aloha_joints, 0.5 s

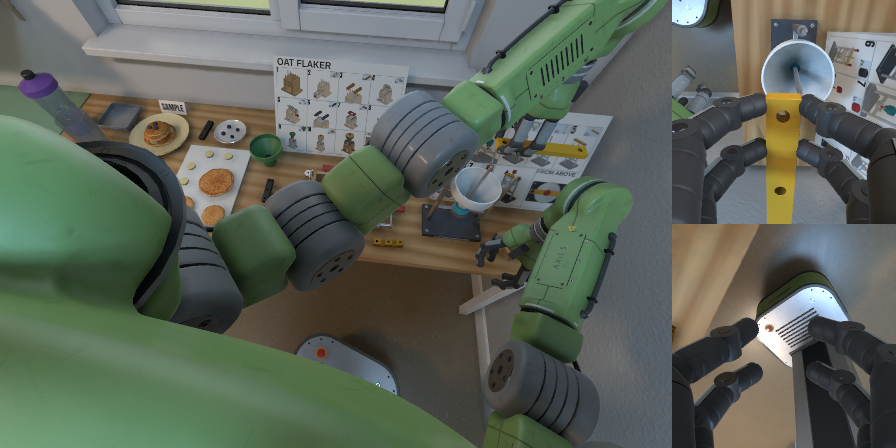R joints 4 -19 87 35 128 146 -115, 457 -192 917, -17 11 -98, -58 -82 0, 33, tips 19 -25 147, 18 24 147, -18 24 147, -18 -25 147. L joints -28 62 35 16 121 147 -11, 615 -85 1131, 0 -1 -100, 94 34 0, 18, tips 18 16 146, 18 -18 146, -18 -18 146, -18 16 146. Torso joints 738. Base. Head 27 62. Camera 87 35 1565, 42 21 -88, 46 -89 0
[-0.490, 1.080, 0.605, 0.276, 2.111, 2.562, -0.197, 0.14, 0.018, 0.016, 0.146, 0.018, -0.018, 0.146, -0.018, -0.018, 0.146, -0.018, 0.016, 0.146, 0.065, -0.335, 1.511, 0.604, 2.230, 2.554, -2.015, 0.26, 0.019, -0.025, 0.147, 0.018, 0.024, 0.147, -0.018, 0.024, 0.147, -0.018, -0.025, 0.147, 0.738, 0.000, 0.000, 0.000, 0.475, 1.082]

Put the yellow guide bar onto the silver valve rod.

[-0.490, 1.097, 0.587, 0.259, 2.141, 2.527, -0.169, 0.03, 0.018, 0.001, 0.139, 0.018, 0.005, 0.136, -0.018, 0.005, 0.136, -0.018, -0.005, 0.137, 0.069, -0.314, 1.487, 0.606, 2.232, 2.553, -2.017, 0.26, 0.019, -0.025, 0.147, 0.018, 0.024, 0.147, -0.018, 0.025, 0.147, -0.018, -0.025, 0.147, 0.739, -0.024, 0.028, 0.000, 0.475, 1.082]
